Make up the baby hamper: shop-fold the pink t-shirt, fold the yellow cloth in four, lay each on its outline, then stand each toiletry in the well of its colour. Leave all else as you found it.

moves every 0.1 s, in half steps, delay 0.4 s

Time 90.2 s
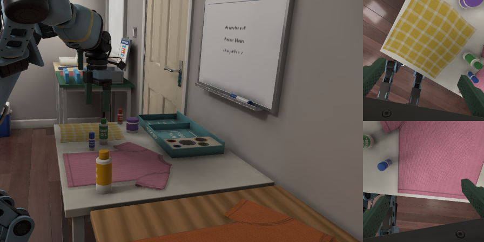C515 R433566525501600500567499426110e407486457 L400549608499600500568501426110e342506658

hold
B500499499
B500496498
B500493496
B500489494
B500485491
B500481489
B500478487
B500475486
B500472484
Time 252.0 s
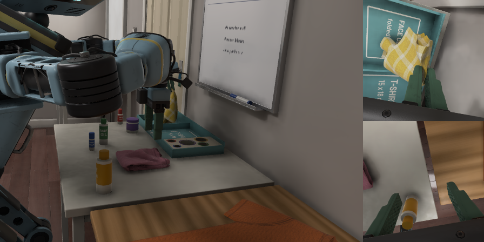C515 R485567464500600500539500408070e463523391 L491573651528595512587470538007e399526635

L480456492498500505500
L482452489
L481448488499500503500
L480446490497500503500
L482448489498500505500
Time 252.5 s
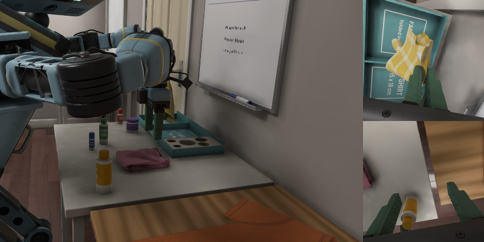C515 R485567464500600500539500408070e463523391 L484561648526596511588472538007e394521637

L481454488
L481456488499500504500
L477464489
L476470487499500503500
L472480486498500505500
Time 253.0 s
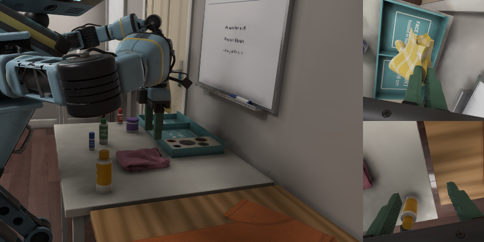C515 R485567464500600500539500408070e463523391 L479546645522597509589476539007e392515637

L471484485498500505500e480484505
L468488481e475488509
L466488480497500503500
L461488480498500505500
L460488478498500505500
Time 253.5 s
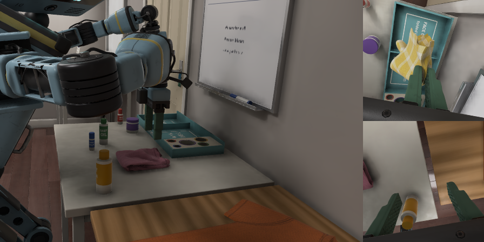C515 R485567464500600500539500408070e463523391 L472538642518598508590480539007e390511638

L460490478
L458492477499500504500
L458492477498500505500
L458494477498500505500
L458496477498500505500
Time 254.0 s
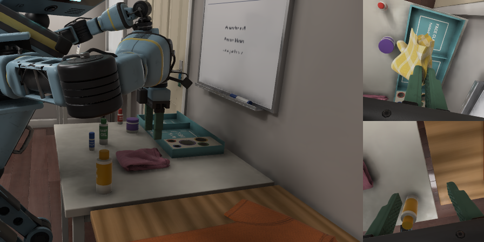C515 R485567464500600500539500408070e463524391 L462534636515599506590483540007e383509640

L459496478
L462496477497500503500e470494506
L465498478498500505500e473486503
L465500478e475488502
L465502478499500504500
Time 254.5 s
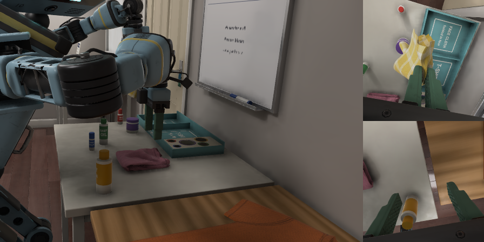C515 R485567464500600500539500408070e463524391 L451533630512599505591487540007e376510643

L462504477497500503500
L460506478497500503500
L460506476498500505500
L462506475
L462508475499500504500
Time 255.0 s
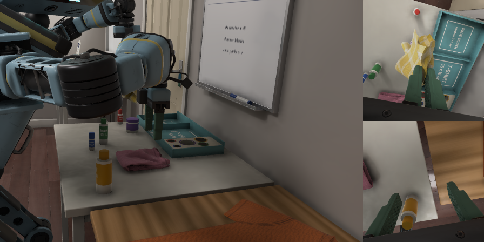C515 R485567464500600500539500408070e463524391 L441533624509600504591490540007e369508644

L462510477
L464508476497500503500
L467508478497500503500
L469508479498500505500
L471508483
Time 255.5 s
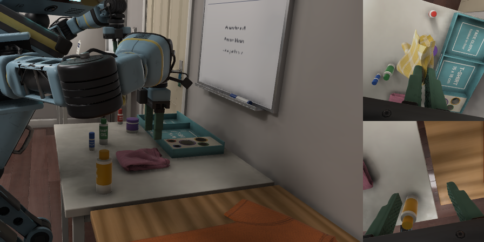C515 R485567464500600500539500408070e463524391 L431534618505600503591494540007e363510645

L476508485499500504500e485498501
L481506488
L487502492497500503500
L492502494497500503500
L495502498
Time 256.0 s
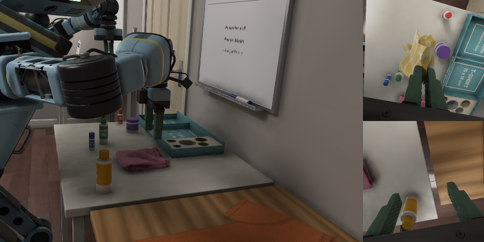C515 R485567464500600500539500408070e463524391 L422537613503600501592497540007e358512646

hold
L500500500
hold
hold
hold
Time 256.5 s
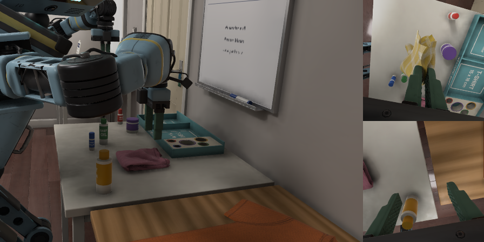C515 R485567464500600500539500408070e463524391 L419537611500600500592500540007e356511646

hold
hold
hold
hold
hold
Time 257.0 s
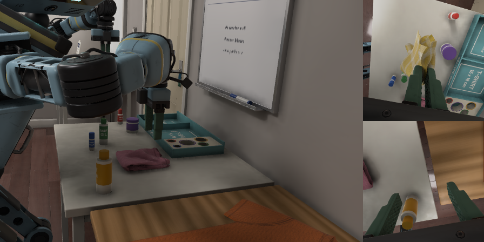C515 R485567464500600500539500408070e463524391 L419537611500600500592500540007e356511646

hold
L502500499
L501500497 B500501500
L503500497 B499502500
L503500497 B499503499
L502500495 B499504499
L504500494 B498505499
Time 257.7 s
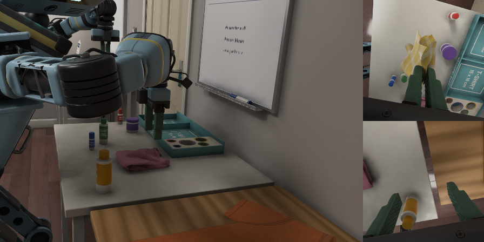C515 R485567464500600500539500408070e463524391 L419537611500600500592500540007e357511646

L506500494 B498505499
L506500492 B498505499
L507500491 B498506499
L509500490 B498507499
L509500490 B497508499
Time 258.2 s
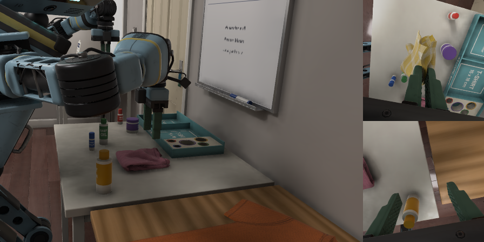C515 R484567465500600500538500408070e461524392 L419537611500600500592500540007e357511647

L509500489 B497508499
L508498487500498500500 B497508498
L510498486 B497509498
L512500487 B496510498
L512500487 B496511498
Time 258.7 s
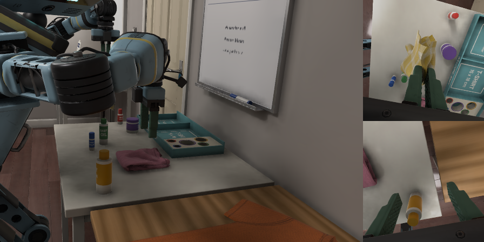C515 R481567468500600500538500407070e459524395 L420537611500600500592500540007e358510650

L512500485 B496511498
L513500483 B496512498
L515500482500498500500 B496512498
L515500482 B496512498
L515500482e520486491 B495513498
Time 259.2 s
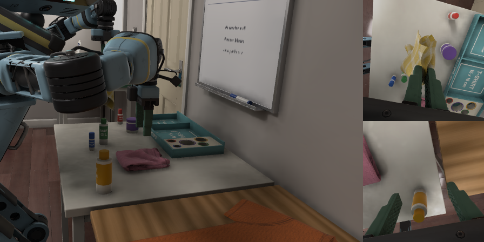C515 R477567471500600500537500407070e454524398 L419537611500600500592500540007e360509653

L516500480 B495514497
L514500480 B495514497
L515500482498498501500 B495514497
L518500479 B495514498
L518500479 B495515497
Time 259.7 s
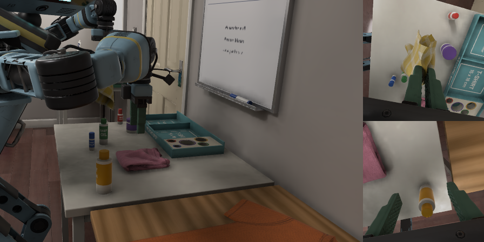C515 R473567475500600500537500407070e449524403 L420537611500600500592500540007e361506656

L518500479 B495515497
L516500480500498500500 B494516497
L517500477 B494516498
L517500477 B494516497
L519500476 B495516497
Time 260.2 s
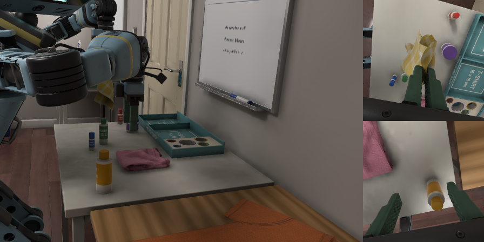C515 R467567480500600500536500407070e442524408 L420537611500600500592500540007e364504660

L519500476500498500500 B494516497
L520500478 B494517497
L519500476 B494517497
L519498476e522488484 B494517497
L519500476500498500500e521486482 B494516497
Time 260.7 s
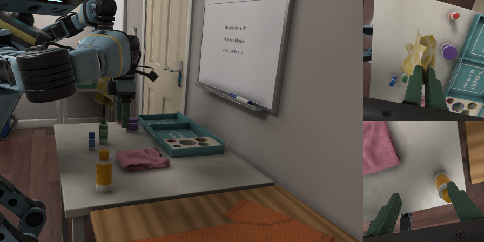C515 R460567486501600500535500406070e435524414 L419537611500600500592500540007e366503663

L519500476 B494516497
L519500476 B494517497
L519500476 B494517497
L520500478499498498500 B494517497
L519500476 B495517497
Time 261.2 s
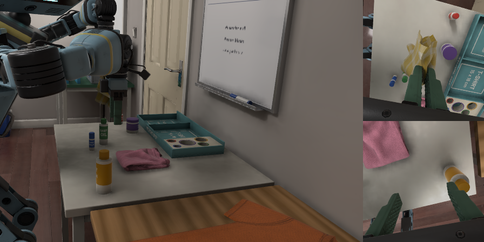C515 R454567492501600500534500406070e428523420 L419537611500600500592500540007e368500666

L519500476 B495516497
L518500479 B494516497
L517500477500498500500 B494516497
L517498475 B494516497
L518500479 B494516497
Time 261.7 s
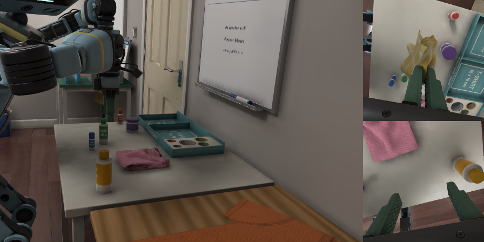C515 R448567497500600500533500405070e420524426 L420537611500600500592500540007e370499668

L518500479 B495515497
L518500479 B495515497
L518500479500498500500 B495515497
L516500480 B495515498
L515500482 B495514498
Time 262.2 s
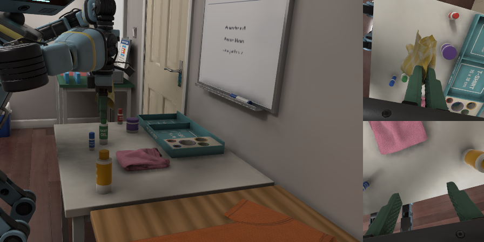C515 R441567504500600500531500405070e413524432 L419537611500600500592500540007e371498670

L517500481e512492481 B495513497
L516500480500498500500 B495513497
L514498480 B496513498
L514500485 B496512498
L514500485 B496511498
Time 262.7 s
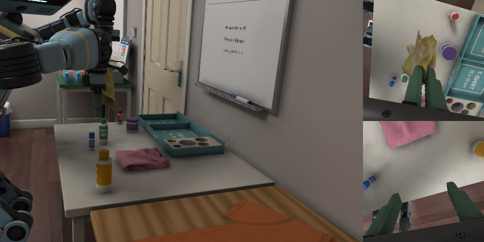C515 R436567509500600500531500405070e407524438 L419537611500600500592500540007e372498671

L513500483 B496511498
L511500483 B496511498
L512500487 B496510498
L511500488500498500500 B496510498
L510500486 B497509498
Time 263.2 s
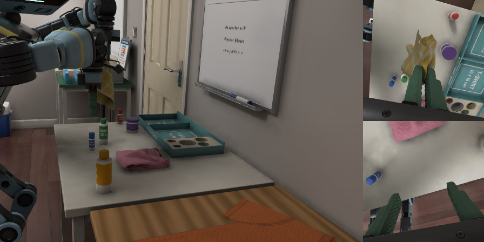C515 R431567514500600500530500405070e402523443 L420537611500600500592500540007e372496670

L509500489 B497508499
L509500490 B497507499
L509500490 B498507499
L507500489 B498507499
L506500492 B498506499
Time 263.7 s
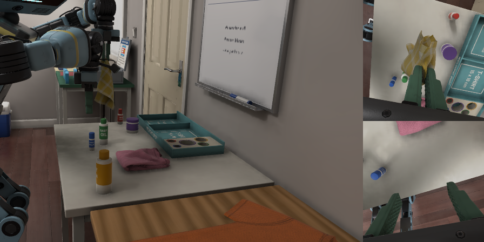C515 R427567517500600500529500404070e398523447 L419537611500600500592500540007e372496671

L506500494 B498505499
L506500494 B499504499
L504500494 B499504499
L503500497498498501500 B499503499
L501500497 B499502500
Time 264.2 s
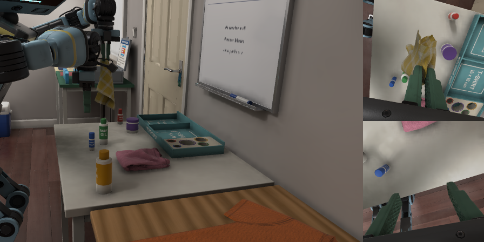C515 R425567520500600500529500404070e395523450 L419537611500600500592500540007e372496671

L501500497500500500500 B499501500
hold
hold
hold
hold
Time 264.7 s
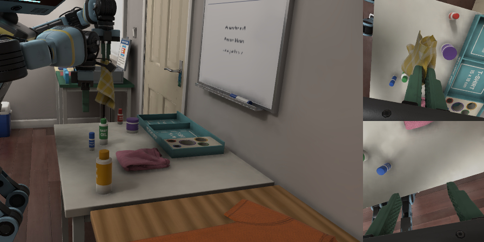C515 R424567521500600500528500404070e393523451 L419537611500600500592500540007e372496671

hold
hold
hold
hold
hold
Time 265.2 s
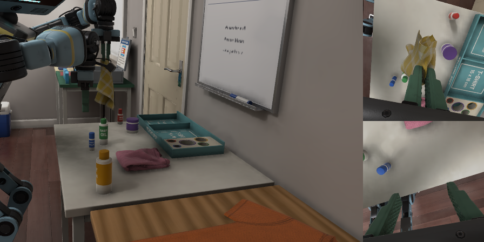C515 R423567521500600500528500404070e393523451 L419537611500600500592500540007e372496671

hold
L496502495
L495504491
L490508482
L485512476
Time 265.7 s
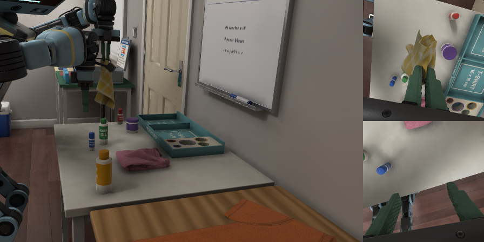C515 R423567521500600500528500404070e393523451 L419537611500600500592500540007e372496671

L479516471
L478518467
L475520464
L474520462
L475522464
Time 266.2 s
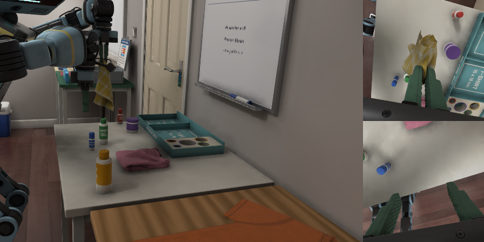C515 R423567521500600500528500404070e393523451 L418539608500600500592500540007e372496670

L477524466
L479524469
L480524473
L485524480
L490522489
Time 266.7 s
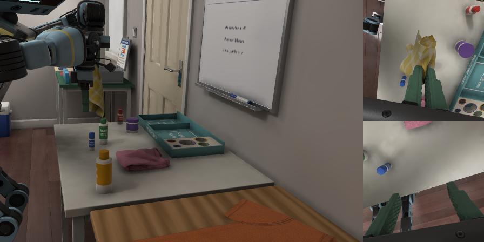C515 R423567521500600500528500404070e393523451 L411544598500600500592500540007e374497666

L492520496
L494520500
L494522506
L493522511
L493522515
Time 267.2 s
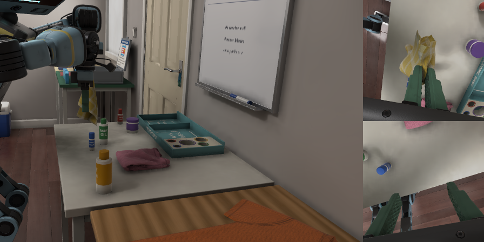C515 R423567521500600500528500404070e393523451 L406551592500600500592500540007e376499664

L491524516
L489524518
L490524520e492504520
L492524520
L491524518
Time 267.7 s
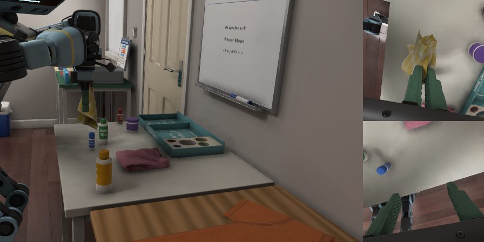C515 R423567521500600500528500404070e393523451 L404557594500600500592500540007e376502666

L491524518
L493526517
L492526520
L492526520
L492528520
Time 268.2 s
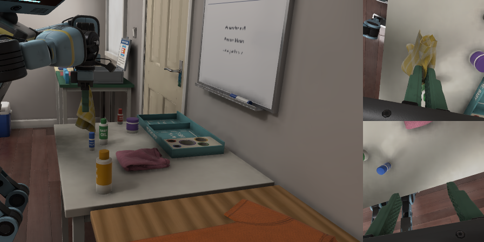C515 R423567521500600500528500404070e393523451 L402563599500600500592500540007e374505672

L492530520
L491528522
L491528522
L490528520
L492528520
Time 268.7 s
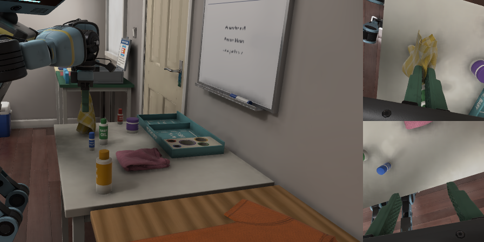C515 R423567521500600500528500404070e393523451 L400569604500600500592500540007e373509677

L492528520
L492530520
L492530520
L492528520
L492528520e490508514
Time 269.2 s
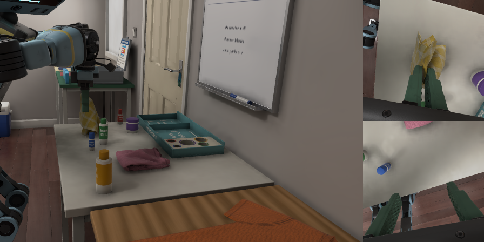C515 R423567521500600500528500404070e393523451 L397577609500600500592500540007e370513682

L492530520
L492534520
L492536520
L492536520
L492536520
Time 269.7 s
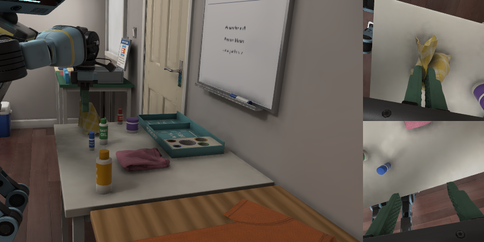C515 R423567521500600500528500404070e393523451 L395586615500600500592500540007e368517687

L492536520
L491536518
L493532517
L495530517
L496526512
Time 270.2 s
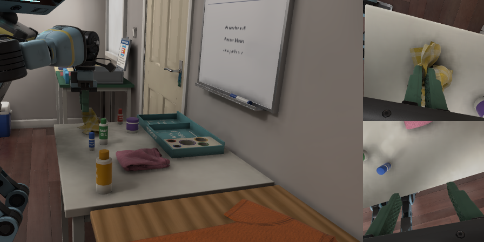C515 R423567521500600500528500404070e393523451 L393594620500600500592500539007e365522691

L495520510
L496514508
L498510505
hold
hold
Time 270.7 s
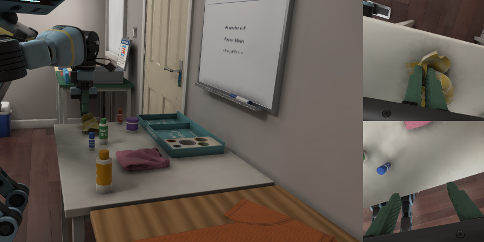C515 R423567521500600500528500404070e393523451 L391604625500600500592500539007e363527694

hold
hold
L500500500500500500505
hold
L500500500500500500504
L500498500
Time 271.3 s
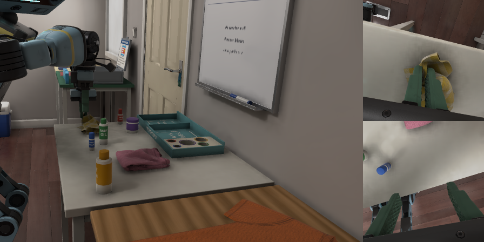C515 R423567521500600500528500404070e393523451 L390606626500600500592500539007e362528695

L500498500500500500508
L500498500
L500498500
hold
L500500500500500500508
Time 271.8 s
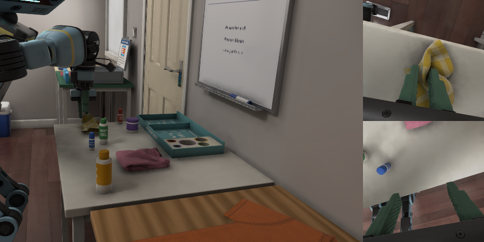C515 R423567521500600500528500404070e393523451 L390606626500600500592500539022e362528695

L500498500
L500494500500502500500e500490500
L500488500500508500500e500486500
L500478500500512500500e498486501
L500468500500512500500e499480498
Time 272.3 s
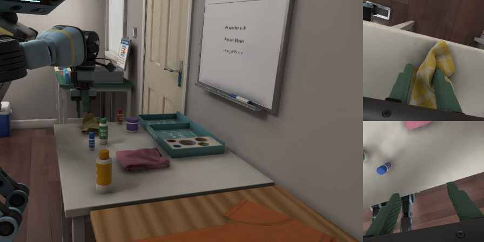C515 R423567521500600500528500404070e393523451 L390606626500600500592500539032e362528695

L500460500500512500500
L500458500500512500500
L500454500500512500500
L500458500500514500500
L499460498500516500500
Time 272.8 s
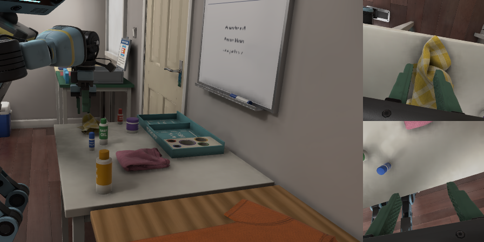C515 R423567521500600500528500404070e393523451 L390600626500600500595500532032e361524695

L501462496500522500500
L502462493502526499500
L503462490500526500500
L502460489501526502500
L503460484500528500500e507474485
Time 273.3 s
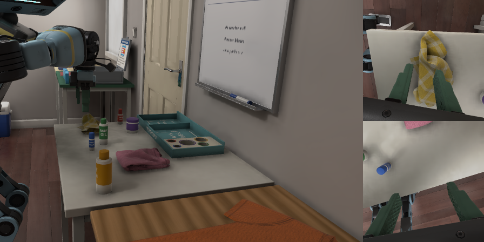C515 R423567521500600500528500404070e393524451 L390588626500600500598500519032e360518696

L505462483500528500500
L505464483500528500500
L503470484500526500500
L503472484500526500500
L502478489500528500500
